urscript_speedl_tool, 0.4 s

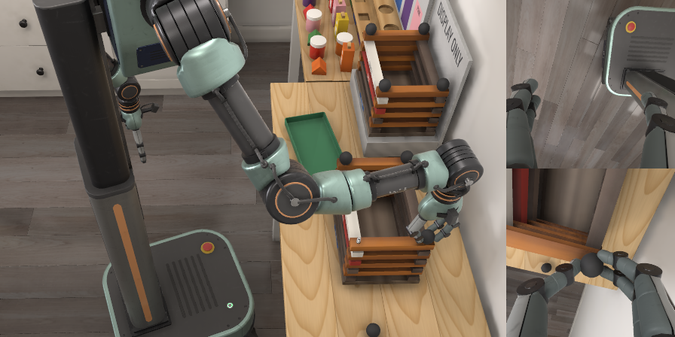R 378 1062 700, 0 100 0, 94 0 35, 18, tips 0 -18 145, 12 16 146, -12 18 146. L -348 1367 1242, 0 100 0, 36 0 -93, 126, tips 0 75 145, 12 -74 147, -12 -74 147. Base. Camera 2044, 1 77 64, 100 -1 0

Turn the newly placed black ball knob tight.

speedl(in_tool([0.000, 0.000, 0.000, -0.01, 0.01, 2.13]), a=5) # right
rq_move(249) # right
set_thumb([0.000, 0.004, -0.002]) # right
set_index([0.000, -0.003, 0.000]) # right
set_middle([0.000, -0.003, -0.002]) # right
speedl(in_tool([0.000, 0.000, 0.000, 0.00, 0.00, 0.00]), a=5) # left
rq_move(0) # left
set_thumb([0.000, 0.000, 0.000]) # left
set_index([0.000, 0.000, 0.000]) # left
set_middle([0.000, 0.000, 0.000]) # left
set_base([0.000, 0.000, 0.000])
